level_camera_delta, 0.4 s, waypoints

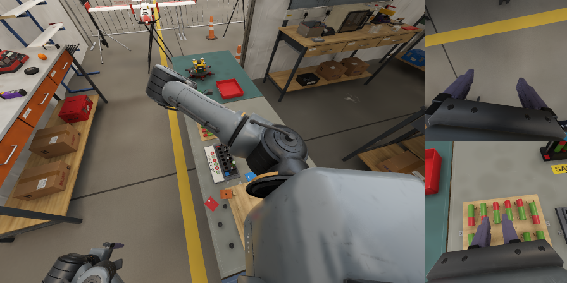R 0 636 667, 61 79 12, 30 -9 -95, 27. L -375 696 -71, 0 100 0, -8 0 -100, 94. Base. Head -85 55. Camera 717, 0 82 57, 100 0 0

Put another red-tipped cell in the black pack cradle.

R488518532514503489500 L500500500 B500500500 E500500
